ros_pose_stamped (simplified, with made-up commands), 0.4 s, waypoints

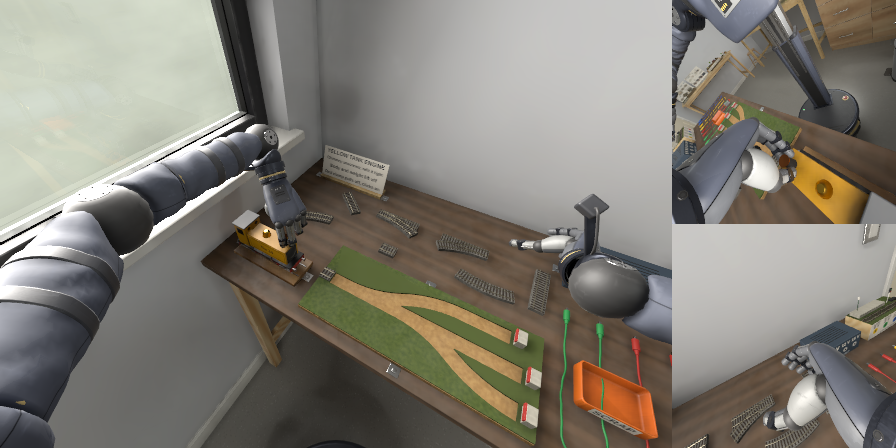R 499 -402 191, 74 20 -64, 26 -97 0, 75, tips 15 2 124, 21 92 125, 4 92 125, -12 93 122, -28 94 107. L 563 121 118, -1 -1 -100, 89 46 -1, 11, tips 15 -31 125, 24 -57 126, 6 -58 126, -10 -40 66, -21 -40 59. Base. Camera 131 -1 612, 70 0 -72, 0 -100 0
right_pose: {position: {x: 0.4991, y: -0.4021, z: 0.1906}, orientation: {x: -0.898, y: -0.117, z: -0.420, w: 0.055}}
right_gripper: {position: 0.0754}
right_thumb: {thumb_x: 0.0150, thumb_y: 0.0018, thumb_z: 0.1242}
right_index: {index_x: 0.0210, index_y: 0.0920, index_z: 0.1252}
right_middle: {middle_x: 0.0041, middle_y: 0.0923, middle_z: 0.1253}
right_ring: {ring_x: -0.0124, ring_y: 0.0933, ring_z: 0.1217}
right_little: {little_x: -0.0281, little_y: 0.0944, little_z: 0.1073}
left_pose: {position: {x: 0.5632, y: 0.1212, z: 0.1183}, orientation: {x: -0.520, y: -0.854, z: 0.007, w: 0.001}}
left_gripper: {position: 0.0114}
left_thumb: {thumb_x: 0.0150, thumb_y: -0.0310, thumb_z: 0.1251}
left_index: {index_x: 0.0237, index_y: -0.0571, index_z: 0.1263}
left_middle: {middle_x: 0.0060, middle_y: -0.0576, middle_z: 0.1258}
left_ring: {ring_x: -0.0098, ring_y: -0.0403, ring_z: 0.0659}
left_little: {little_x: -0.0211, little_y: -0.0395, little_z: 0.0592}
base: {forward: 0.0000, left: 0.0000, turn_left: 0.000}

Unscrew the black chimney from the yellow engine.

right_pose: {position: {x: 0.4986, y: -0.4008, z: 0.1912}, orientation: {x: -0.898, y: -0.117, z: -0.420, w: 0.054}}
right_gripper: {position: 0.0758}
right_thumb: {thumb_x: 0.0151, thumb_y: 0.0010, thumb_z: 0.1240}
right_index: {index_x: 0.0211, index_y: 0.0919, index_z: 0.1261}
right_middle: {middle_x: 0.0040, middle_y: 0.0918, middle_z: 0.1253}
right_ring: {ring_x: -0.0125, ring_y: 0.0931, ring_z: 0.1217}
right_little: {little_x: -0.0281, little_y: 0.0944, little_z: 0.1074}
left_pose: {position: {x: 0.5645, y: 0.1230, z: 0.1184}, orientation: {x: -0.299, y: -0.954, z: -0.001, w: 0.002}}
left_gripper: {position: 0.0000}
left_thumb: {thumb_x: 0.0157, thumb_y: -0.0439, thumb_z: 0.1220}
left_index: {index_x: 0.0223, index_y: -0.0488, index_z: 0.1238}
left_middle: {middle_x: 0.0060, middle_y: -0.0520, middle_z: 0.1240}
left_ring: {ring_x: -0.0098, ring_y: -0.0403, ring_z: 0.0639}
left_little: {little_x: -0.0211, little_y: -0.0395, little_z: 0.0582}
